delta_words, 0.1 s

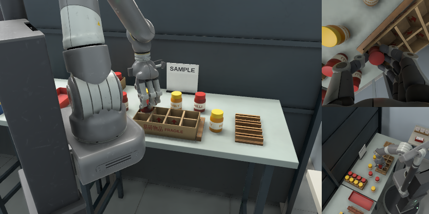R -66 498 968, 4 100 -7, 50 -8 -86, 39, tips 0 -29 176, 30 19 176, 0 34 179, -30 19 176. Camera 591, 0 48 88, 100 1 0

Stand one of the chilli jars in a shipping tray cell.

R down 3 tipaway 0 close 15t500511497i500499500m500480495r500500500
